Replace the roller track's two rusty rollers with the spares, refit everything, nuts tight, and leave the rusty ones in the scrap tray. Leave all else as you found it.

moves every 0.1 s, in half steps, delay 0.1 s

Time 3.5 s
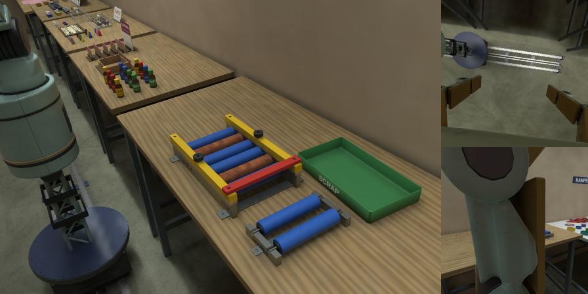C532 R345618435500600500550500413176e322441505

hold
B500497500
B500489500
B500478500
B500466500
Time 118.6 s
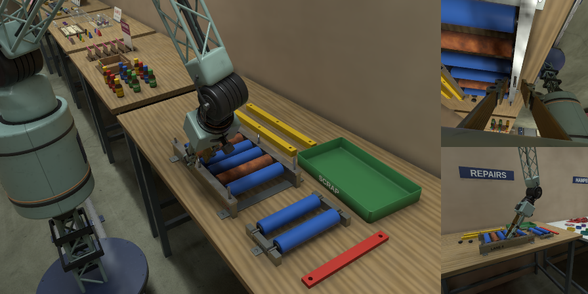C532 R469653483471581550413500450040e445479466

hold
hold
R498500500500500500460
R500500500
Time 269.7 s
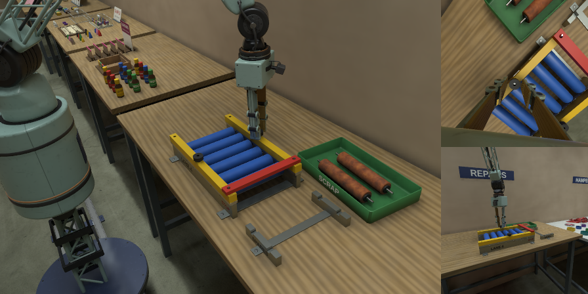C532 R516646511500600500465500406042e448465517

R500500500500422500500
R500500500500422500500
R500500500500422500500
R500500500500422500500
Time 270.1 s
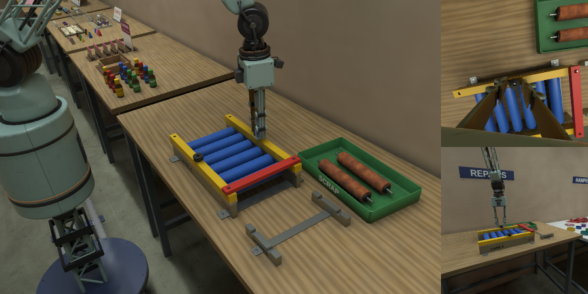C532 R516646511500600500525500403042e448465517

R500500500500422500500
R500500500500422500500
R500500500500422500500
R500500500500422500500
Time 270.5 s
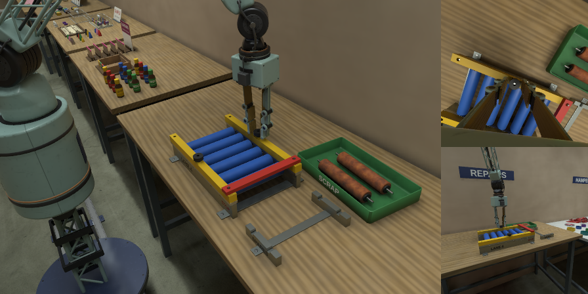C532 R516646511500600500575500434042e448465517

R500500500500420500500
R500500500500420500500
R500500500500422500500
R500498500500422500500
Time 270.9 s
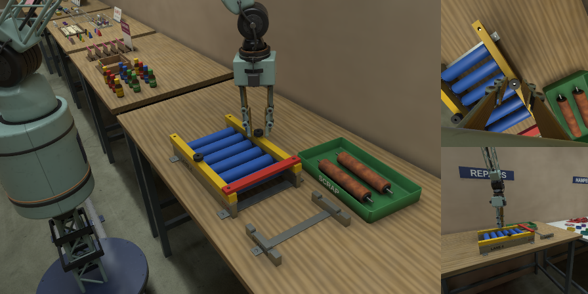C532 R516646511500600500600500497042e448465517

R500498500500422500500
R500500500500422500500
R500502500500422500500
R500500500500422500500
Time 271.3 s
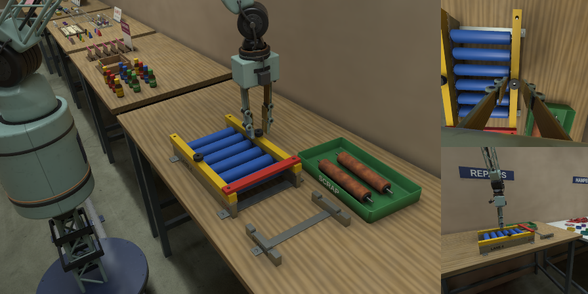C532 R516646511500600500588500548042e448465517

R500500500500422500500
R500500500500422500500
R500500498500430500460
R500500500500458500460
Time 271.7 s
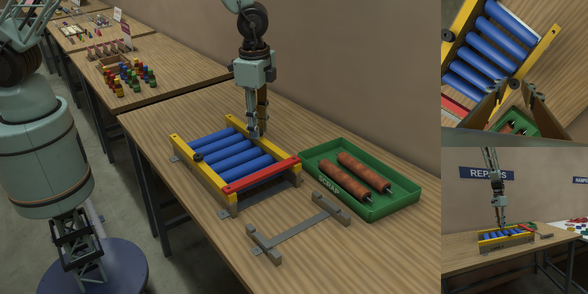C532 R516646511500600500546500589042e448465517

R500500500500496500460
R502500500500538500460
R502500500502568500500
R502500500500580500500
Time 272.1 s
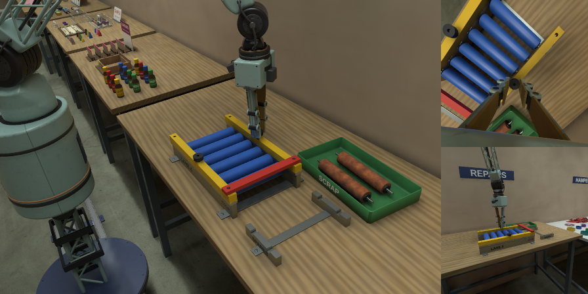C532 R516646511500600500552500585029e448465517

R500500500500582500500
R500500500500582500500
R500500500500580500500
R500500500500580500500
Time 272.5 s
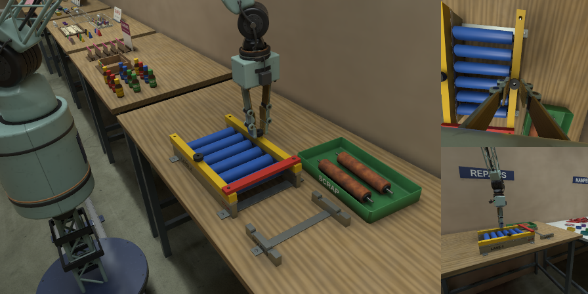C532 R516646511500600500592500539028e448465517

R500500500500580500500
R500500500500578500500
R500500500500580500500
R500500500500580500500
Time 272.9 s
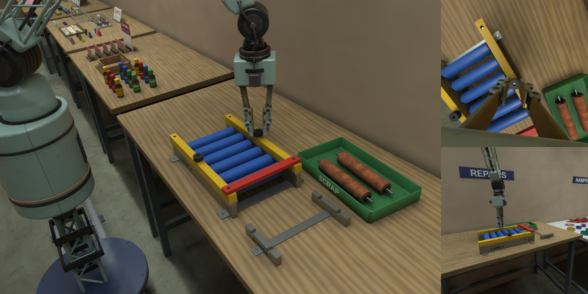C532 R516646511500600500598500479028e448465517

R500500500500578500500
R500500500500578500500
R500500500500580500500
R500500500500580500500
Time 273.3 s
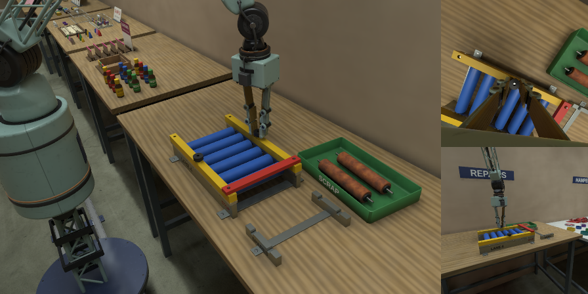C532 R516646511500600500568500427028e448465517

R500500500500580500500
R500500500500578500500
R500500500500578500500
R500500500500580500500
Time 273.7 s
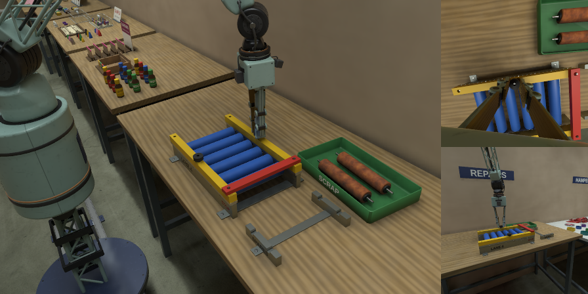C532 R516646511500600500514500401028e448465517

R500500500500580500500
R500500500500580500500
R500500500500578500500
R500500500500578500500
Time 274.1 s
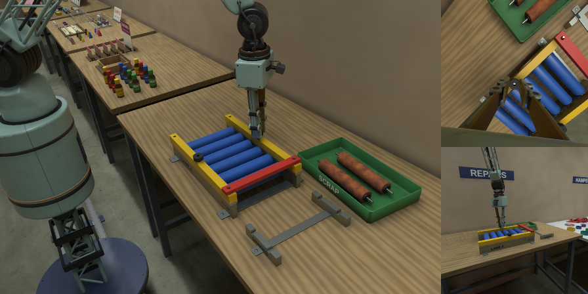C532 R516646511500600500455500411028e448465517

R500500500500580500500
R500500500500580500500
R500500500500580500500
R500500500500578500500
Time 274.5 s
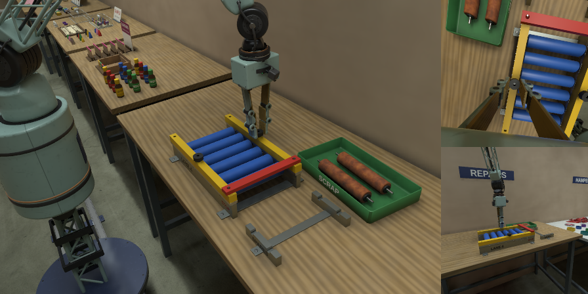C532 R516646511500600500412500453028e448465517

R500500500500578500500
R500500500500580500500
R500500500500580500500
R500500500500580500500
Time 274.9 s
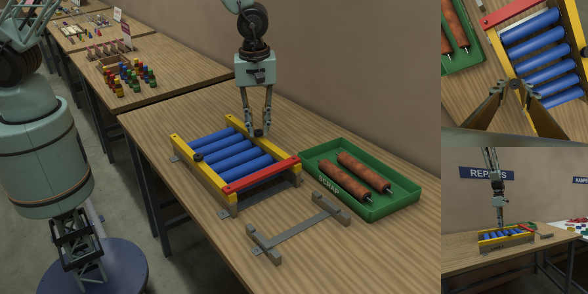C532 R516646511500600500401500512028e448465517

R502500500500578500500
R502500500500578500500
R502500500500580500500
R500500500500580500500
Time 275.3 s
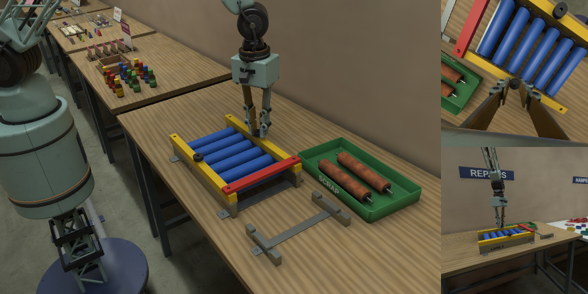C532 R516646511500600500425500566028e448465517

R502502500500580500500
R502502500500580500500
R502500500500564500500
R502500500500532500500
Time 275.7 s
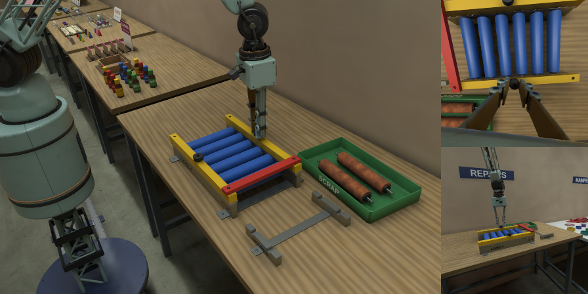C532 R516646511500600500475500597028e448466517

hold
hold
R502500500500496500514
R502500500500490500500
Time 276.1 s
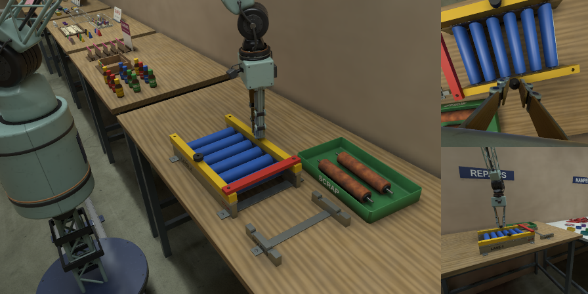C532 R516646511500600500483500599028e448466517

R500502500500464500500
R498502500500434500500
R500500500500422500500
R500498500500420500500
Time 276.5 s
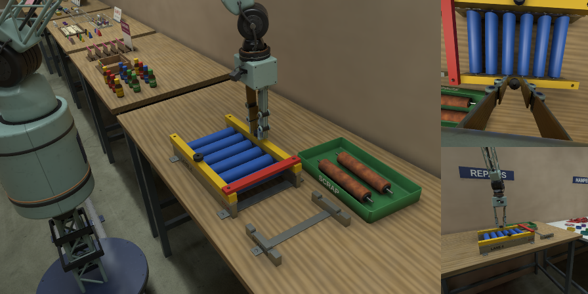C532 R516647511500600500451500587043e448466517

R500500500500420500500
R500500500500422500500
R500500500500422500500
R500500500500422500500
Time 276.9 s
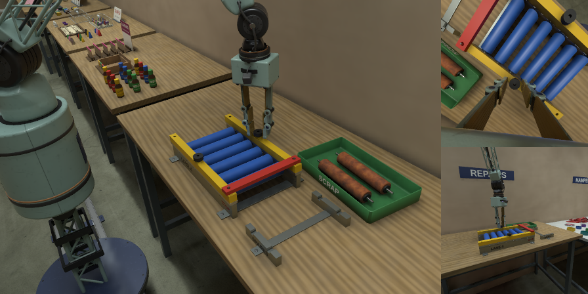C532 R516647511500600500410500543043e448466517

R500500500500422500500
R500500500500422500500
R500500500500422500500
R500500500500422500500
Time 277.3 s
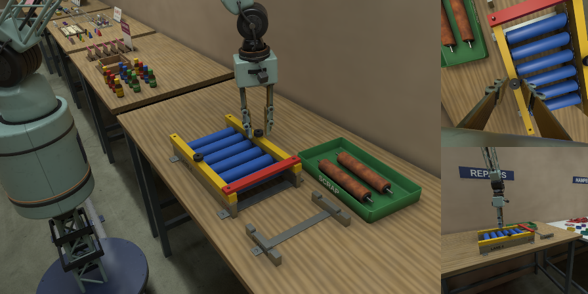C532 R516647511500600500401500485043e448465517

R500500500500422500500
R500500500500422500500
R500500500500422500500
R500500500500420502500
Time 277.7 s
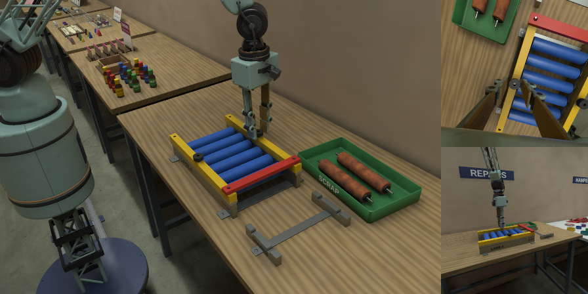C532 R516647511500600500428500431043e448465517

R500500500500420502500
R500500500500422500500
R500500500500422500500
R500500500500422500500
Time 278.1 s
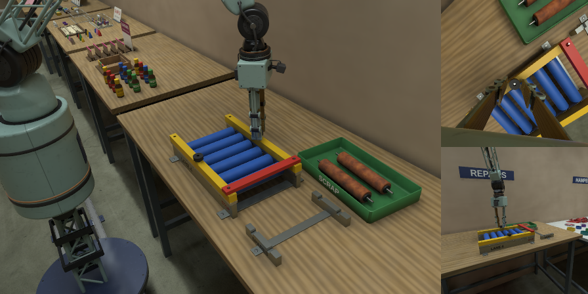C532 R516647511500600500480500402043e448466517

R500500500500422500500
R500500500500422500500
R500498500500422500500
R500500500500422500500
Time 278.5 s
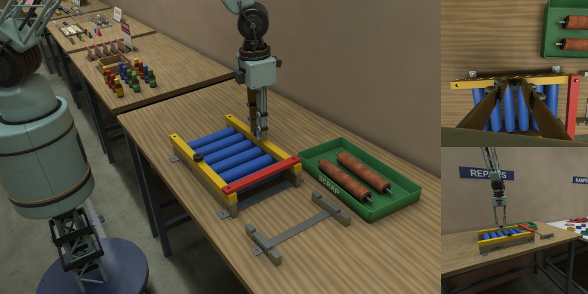C532 R516646511500600500539500408043e448466517

R500500500500422500500
R500500500500422500500
R500500500500420500500
R500500500500422500500
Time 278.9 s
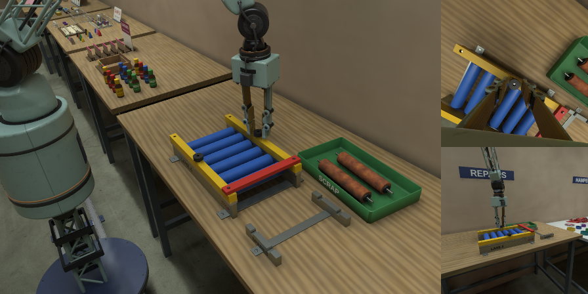C532 R516647511500600500585500447043e448466517

R500500500500422500500
R500500500500422500500
R500500500500422500500
R500500500500422500500
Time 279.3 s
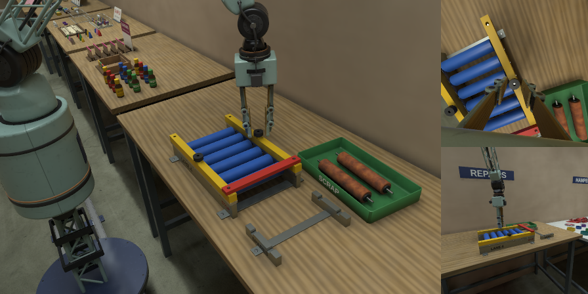C532 R516646511500600500600500504043e448466517

R500500500500422500500
R500500500500420500500
R500500500500422500500
R500500500500422500500
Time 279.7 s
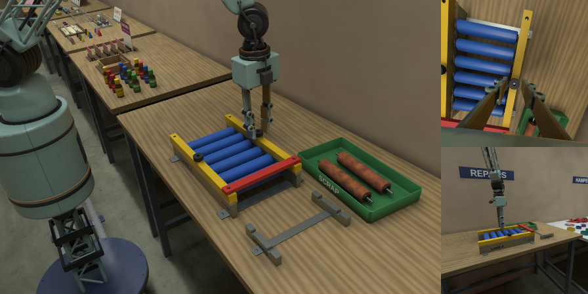C532 R516646511500600500580500560043e448466517

R500500500500422500500
R500500500502430500460
R500500500502458500460
R500500498500496500460
